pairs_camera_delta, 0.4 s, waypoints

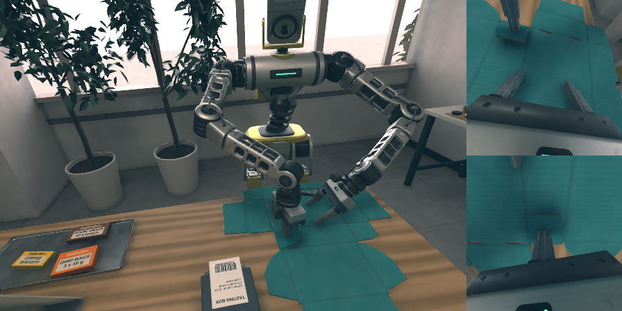R 161 233 719, 6 87 48, 31 44 -84, 0. L 273 190 801, -70 64 30, -6 -47 88, 82. Base. Camera 584, -6 -88 -48

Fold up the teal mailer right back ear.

R: position x=-5 y=-19 z=+24 rotation rx=+0.8 ry=+13.3 rz=+6.6 | L: position x=+2 y=+6 z=+6 rotation rx=+0.1 ry=+0.8 rz=-1.0 | base forward=+0 left=+0 turn_left=+0.0
